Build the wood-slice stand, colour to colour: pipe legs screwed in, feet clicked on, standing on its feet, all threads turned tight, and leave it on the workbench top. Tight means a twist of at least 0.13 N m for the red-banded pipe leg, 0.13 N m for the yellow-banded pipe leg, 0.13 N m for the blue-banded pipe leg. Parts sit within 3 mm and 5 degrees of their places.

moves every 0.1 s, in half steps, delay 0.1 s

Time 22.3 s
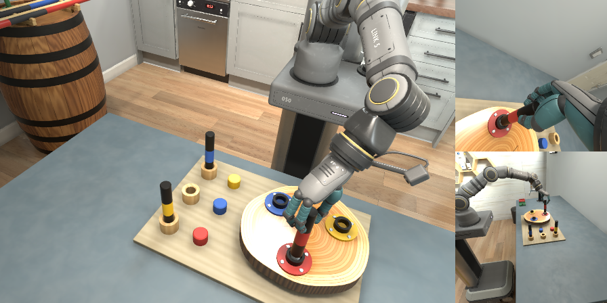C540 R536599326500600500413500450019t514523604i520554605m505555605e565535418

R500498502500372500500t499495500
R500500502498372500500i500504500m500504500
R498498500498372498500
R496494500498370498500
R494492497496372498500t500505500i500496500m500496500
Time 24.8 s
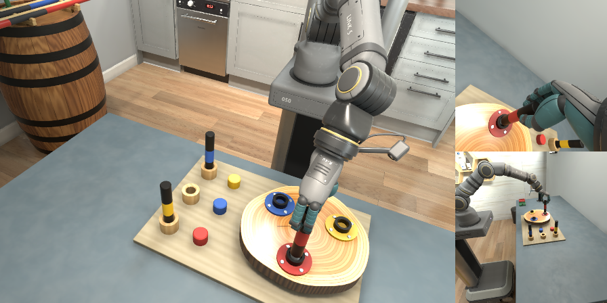C540 R536599326501600500429501430014t513525604i520551605m505552605e561530422

R500498502500598502500
R502498502500568502500
hold
R502498502500514500500
hold
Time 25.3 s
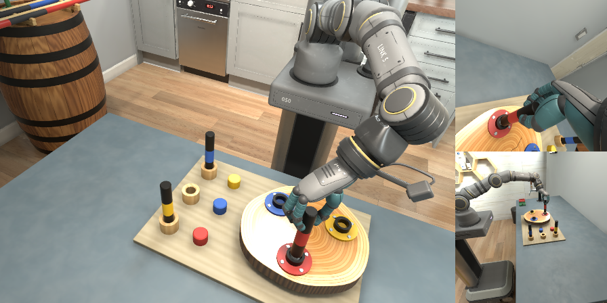C540 R536599326500600500401500484014t513524604i520551605m505551605e567548412

hold
hold
R500498502500500500500t500507498i500497499m500496498
R500498502500496500500t500499500i500499500m500499500
R500498500500472500500i500501500m500501500
R500498502500442500500t500498500i499502500m500501500
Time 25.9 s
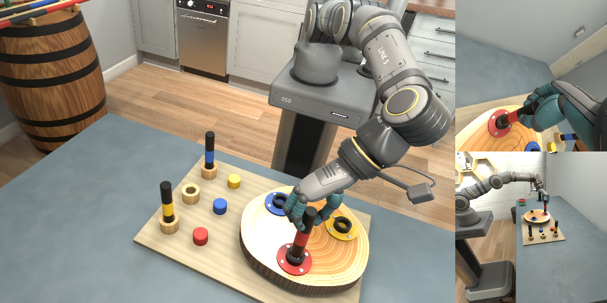C540 R536599326500600500401500486015t513524604i520552605m505552605e567549411

R502498502500414500500t500498500i500502500m500502500
R501498504500394500500t500497500i500503500m500502500
R501500504500382500500t500494500i500507500m500510499
R500500502500374498500i500507500
R500500502500372498500i500506500m500506500
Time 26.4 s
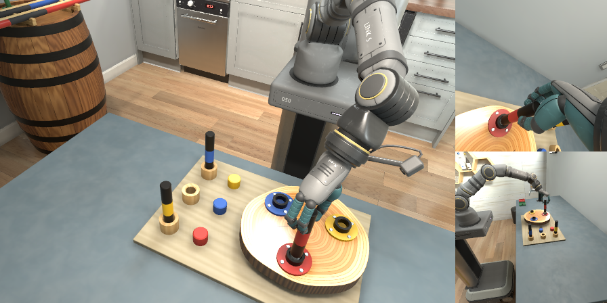C540 R536599326500600501423500436024t513520604i520556605m505557605e563531420

R498500500498372498500
R498496500498372500500t500499501
R496494500496372500500e367574520
R494492499496374498500t500505500i500496500m500496500
R492492499499378496500t500511500i500491500m500490500
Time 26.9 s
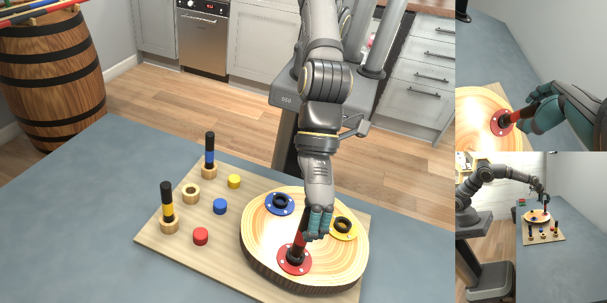C540 R537600327499600502500502400034t513516604i520562605m505563605e542532427

R490494499499388496500t500504499i500499500m500499499
R494500501499420496500t500501500i500499500m500499500
Ri500496500m500496500
R498504504500482498500t499499500i500496500m500496500
Ri500495500m500495500
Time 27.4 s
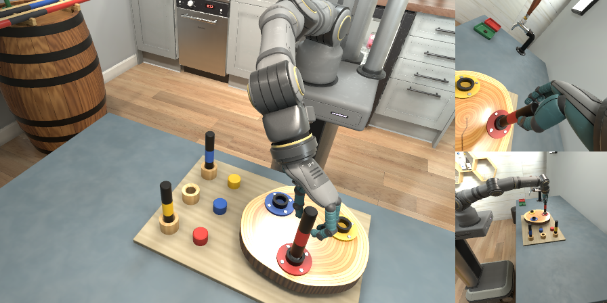C540 R536599326500600500563500422024t513521604i520557605m505557605e535552421

Rt500504499i500499499m500499499
R500498500500506500500t501511498i499497499m500497499
R500498500500536500500t500504500i500499500m500498500
R500498502500568500500t499500500i500501500m500500501
R500500502500600500500t500506499i500499500m500498500
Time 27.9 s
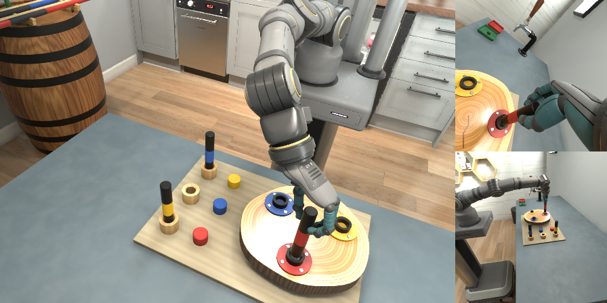C540 R536599326500600500561500421017t513523604i520552605m505553605e535552421

R501502504500616500500t501512497i499496499m500496498
R500502504500624500500t502514496i499495499m500495497
R500502502500628500500t503514496i499494498m500493497
R498500502498628500500m500492497
R498498502498630500500t503512497i499493498
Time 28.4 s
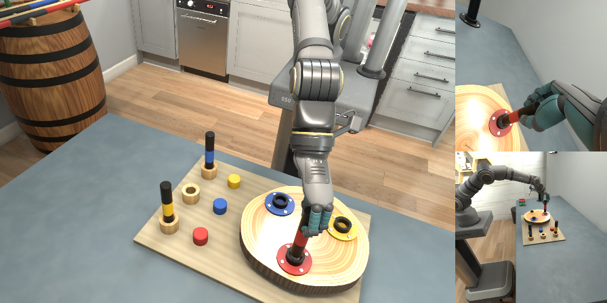C540 R536600326500600501491501400015t511526604i520552605m505553605e543531427

R498496500498630502500e608510457
R498496500500630502500t503511497m499491497
R500498500500624504500
R500498500500616504500
R500498500500600502500
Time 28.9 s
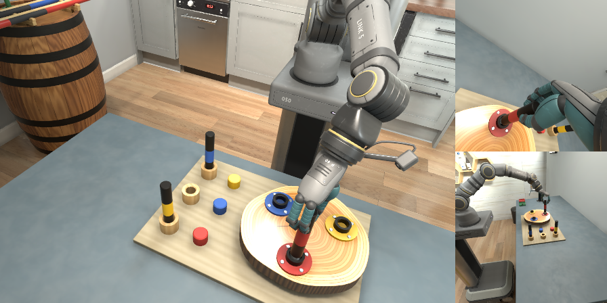C540 R536599326501600500418501443015t513525604i520552605m505552605e563533419

R502498502500568502500
R502498502500536500500t501513496m500494497
hold
R502498502500504500500
hold
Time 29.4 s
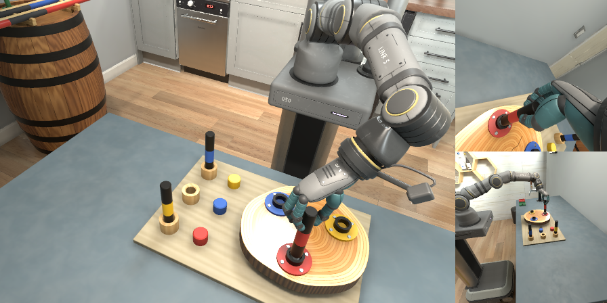C540 R536599326500600500401500486015t513525604i520552605m505552605e567549411

hold
Rt501512497
Rt500506499i500497499m500497499
R500498502500494500500t500499500i500501500m500499500
R500498502500470500500m500501500
R500498502500442500500t500498500i500501500m500501500
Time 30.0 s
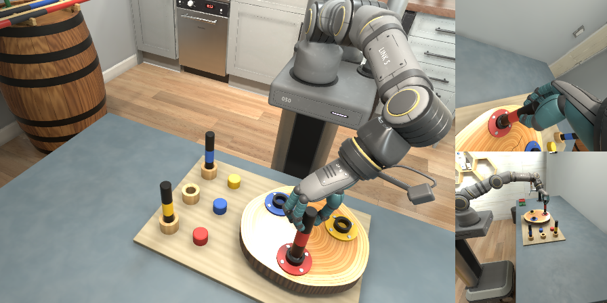C540 R536599326500600500401500486016t512525604i520553605m505553605e567549411

R500498504500414500500t500498500i500502500m500502500
R500500504500394498500t500497500i500503500m500503500
R500500504500382498500t500493500i500507500m500508499
R500500502500376498500t500494500i500507500m500507500
R500500502500372500500
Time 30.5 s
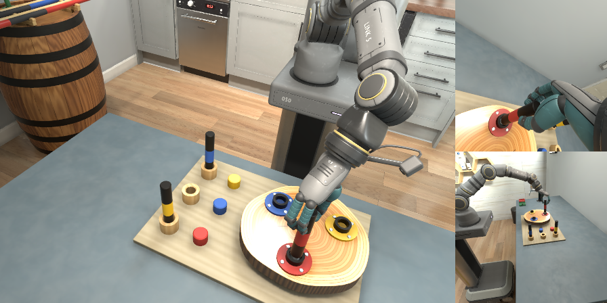C540 R536600326500600501423501436024t513521604i520557605m505558605e563531420

R498498500498372500500
R498496500498370500500
R496494500498372498500
R494492499496372498500t500505500i500496500m500495500
R492492499497378496500t500510500i500490500m500490500
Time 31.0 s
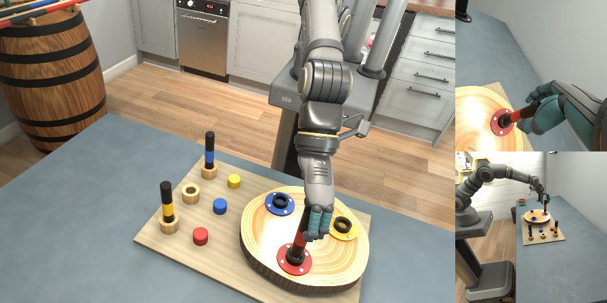C540 R537600327499600502500502400033t512517604i520562605m505562605e542532427

R492494499499388496500t500504500i500499500m500498500
R494500501499420496500i500499500m500498500
Ri500496500m500496500
R498504504t500505499i500496499m500496499
Rt501511498i499494499m500494498
